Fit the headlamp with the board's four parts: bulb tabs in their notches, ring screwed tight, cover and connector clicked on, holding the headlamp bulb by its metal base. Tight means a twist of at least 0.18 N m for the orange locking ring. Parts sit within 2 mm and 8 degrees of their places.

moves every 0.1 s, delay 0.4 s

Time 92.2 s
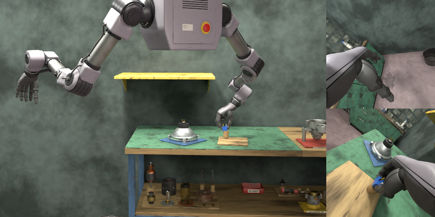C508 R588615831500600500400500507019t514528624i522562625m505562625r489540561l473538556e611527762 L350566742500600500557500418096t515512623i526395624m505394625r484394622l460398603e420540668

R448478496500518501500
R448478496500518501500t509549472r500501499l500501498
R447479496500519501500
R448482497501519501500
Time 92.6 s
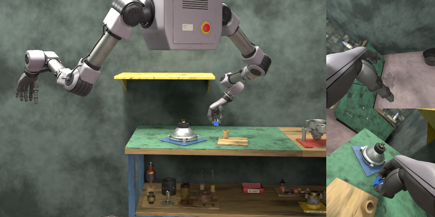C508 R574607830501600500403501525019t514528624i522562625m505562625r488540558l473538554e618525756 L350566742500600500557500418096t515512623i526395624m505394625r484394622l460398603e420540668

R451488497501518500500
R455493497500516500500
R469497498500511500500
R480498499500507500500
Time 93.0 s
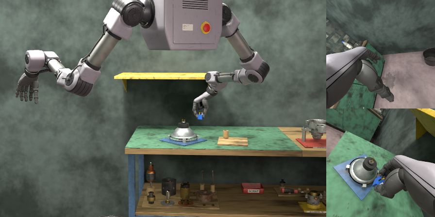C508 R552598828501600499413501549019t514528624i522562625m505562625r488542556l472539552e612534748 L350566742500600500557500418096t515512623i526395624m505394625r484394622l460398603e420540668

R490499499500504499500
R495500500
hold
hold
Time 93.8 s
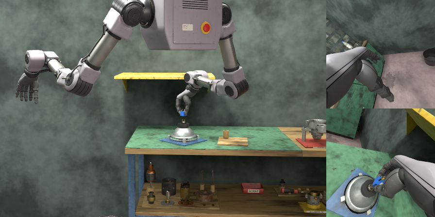C508 R530594827501600500429501570019t514528624i522562625m505562625r488542556l472539551e588550740 L350566742500600500557500418096t515512623i526395624m505394625r484394622l460398603e420540668

hold
R500507498501499502500
R500513497502498502500
R501514497501498501500t510549471r500501500l500501500
R500511499
R500508500
R499506500
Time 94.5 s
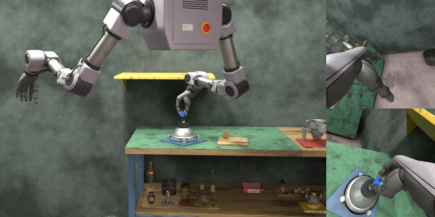C508 R530596826499600501428499569019t514528624i522562625m505562625r488542556l472539551e588550740 L350566742500600500557500418096t515512623i526395624m505394625r484394622l460398603e420540668

R500504500
Rt506549471m500476486
hold
hold
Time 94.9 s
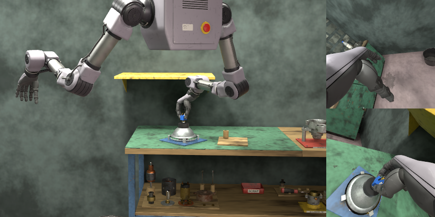C508 R531600826499600501427498568018t517528624i522563625m505561625r488543556l472540551e588551738 L350566742500600500557500418096t515512623i526395624m505394625r484394622l460398603e420540668

R500505500499498501500
R499509500498495501500
R500511500497493501500
R500512500496494501500t505549471m500477487
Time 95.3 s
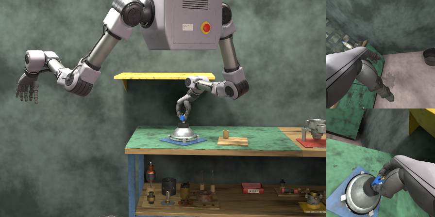C508 R531600826499600501427498568018t518528624i522563625m505561625r488543556l472540551e587551738 L350566742500600500557500418096t515512623i526395624m505394625r484394622l460398603e420540668

R499512500497495500500
R499510500497498499500
R499512499498499498500
R499513499498500498500
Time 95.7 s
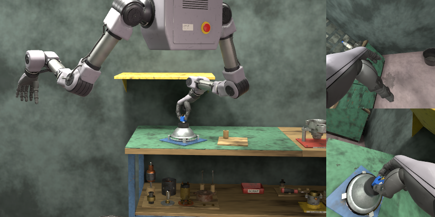C508 R531602826497600498422499563018t518528624i522563625m505560624r488543556l472540551e588550741 L350566742500600500557500418096t515512623i526395624m505394625r484394622l460398603e420540668

hold
R500512498498500499500
R500513498498500499500
hold
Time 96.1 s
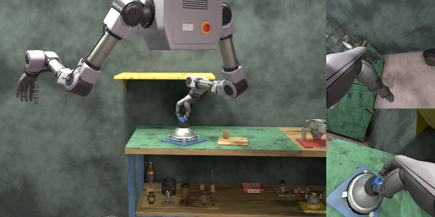C508 R530603827499600495420502560018t518527624i522561625m505559623r488543556l472540551e587549743 L350566742500600500557500418096t515512623i526395624m505394625r484394622l460398603e420540668

R500513498499500499500
hold
hold
R501508497502500501500
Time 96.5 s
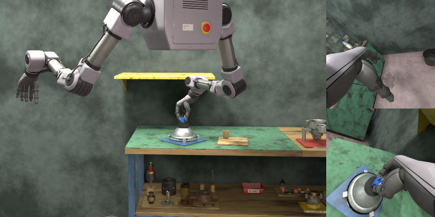C508 R530603827500600494421504561018t518525624i522560624m505558623r488543556l472540551e585550744 L350566742500600500557500418096t515512623i526395624m505394625r484394622l460398603e420540668

R501504496504500501500
R501501497504500501500
R500499497504500502500
R500498498504500502500
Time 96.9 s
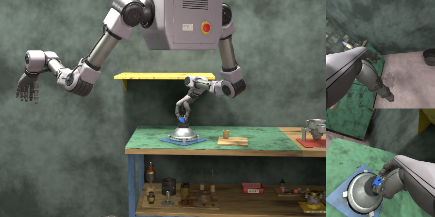C508 R530603827501600494421505561018t518525624i522560624m505558622r488543556l472540551e585550744 L350566742500600500557500418096t515512623i526395624m505394625r484394622l460398603e420540668

R500497499
Rt505550472m500477487
hold
hold
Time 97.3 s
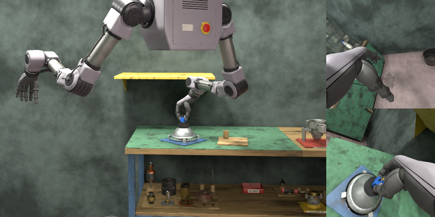C508 R530602826499600500421499561019t517526624i522561625m505559624r488543556l472540551e587550741 L350566742500600500557500418096t515512623i526395624m505394625r484394622l460398603e420540669

R500497500t502528490i499486495m500487494
Rt501500500i500499500m500499500
R500497500t500499500i500501500m500500499
Rm500500499
Rt500500499i500500499m500500499
Ri500501500m500501500
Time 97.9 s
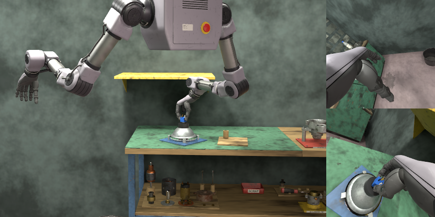C508 R530602826498600501421498561020t517526624i522562625m505560625r488543556l472540551e588550740 L350566742500600500557500418096t515512623i526395624m505394625r484394622l460398603e420540668

Rt500497500i500504500m500505500
R500498500t499495500i501509500m500511500r500498504l500498504
R500491500t498493500i501511500m500512500r500497506l501498505
R500483500t498500500i500503500m500504500r500497507l501498506
R501474499t499500500i500502500m500503500r500499506l500499504
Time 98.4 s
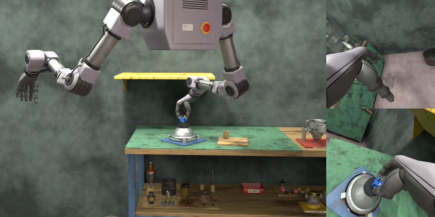C508 R530601826498600501421498561024t517523624i522564625m505562625r488543556l472540551e588550740 L350566742500600500557500418096t515512623i526395624m505394625r484394622l460398603e420540668

R503467498t500497501i500504500m500505501l500500503
R510465493t500493501i501509500m500509501l500500502
R517467487t500490500i501511500m500511500r500500501
R522473483t500489500i501511500m500511500
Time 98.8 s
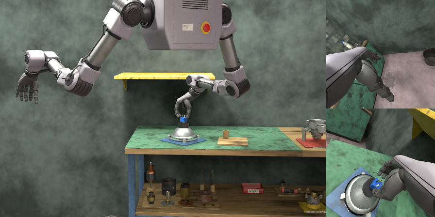C508 R530597826498600501421498561040t515518624i523574625m505573625r489540562l473538556e590549741 L350566742500600500557500418096t515512623i526395624m505394625r484394622l460398603e420540668

R523477483t500491500i501508500m500508500
R518484486m500505500
R511489490
R505495495i500501500
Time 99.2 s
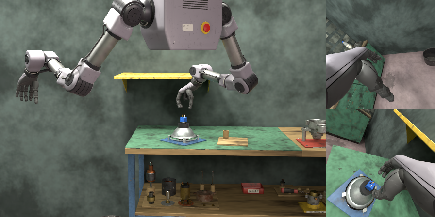C508 R534583823498600502421498561053t515513625i524581625m505581626r489540565l473538559e602543743 L350566742500600500557500418096t515512623i526395624m505394625r484394622l460398603e420540668

R502498499
hold
hold
hold
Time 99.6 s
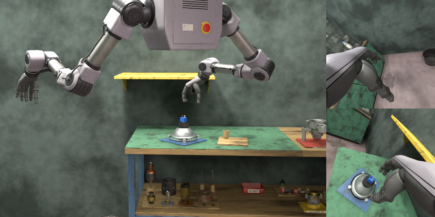C508 R542576817498600501421498561069t515504625i524589625m505589625r489540566l473538559e620529745 L350566742500600500557500418096t515512623i526395624m505394625r484394622l460398603e420540668

hold
hold
hold
hold
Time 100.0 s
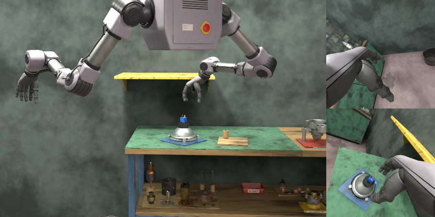C508 R542575817498600501421498561070t515504624i524589625m505590625r489540566l473538559e622527746 L350566742500600500557500418096t515512623i526395624m505394625r484394622l460398603e420540668

hold
hold
hold
hold
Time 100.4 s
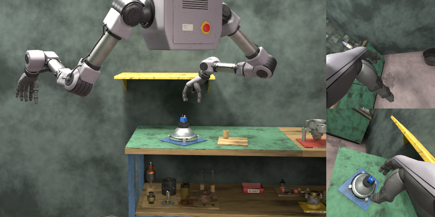C508 R542575817498600501421498561070t515504625i524589625m505590625r489540566l473538559e621527746 L350566742500600500557500418096t515512623i526395624m505394625r484394622l460398603e420540668

hold
hold
hold
hold
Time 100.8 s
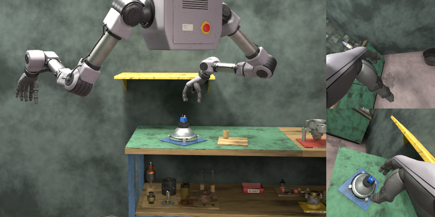C508 R542575817498600501421498561070t515504625i524589625m505590625r489540566l473538559e621527746 L350566742500600500557500418096t515512623i526395624m505394625r484394622l460398603e420540668

done
